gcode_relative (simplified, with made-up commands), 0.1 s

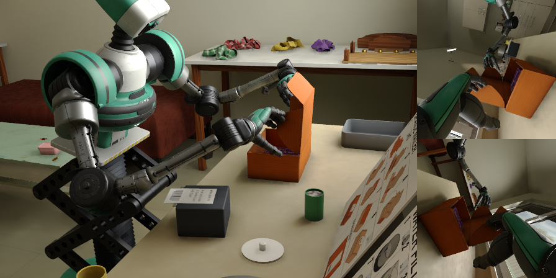R 565 -22 883, 51 60 -61, -32 79 51, 85, tips 14 -3 124, 22 96 125, 5 98 125, -13 97 121, -28 97 106. L 546 272 886, 59 -53 -61, 22 83 -52, 85, tips 15 3 124, 21 -96 126, 5 -99 125, -13 -96 122, -28 -97 106. Base. Camera 898 -1151 1311, -40 85 -34, 91 41 -6

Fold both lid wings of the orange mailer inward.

T1 G91 G1 X-1.0 Y3.8 Z-0.8 A1.0 B0.6 C-1.3 S85.1
T2 G91 G1 X-0.7 Y-4.1 Z-1.0 A-1.0 B1.2 C1.3 S85.1
T2 M100 (index) -0.1 0.0 1.0
T2 M100 (middle) -1.0 0.9 0.1
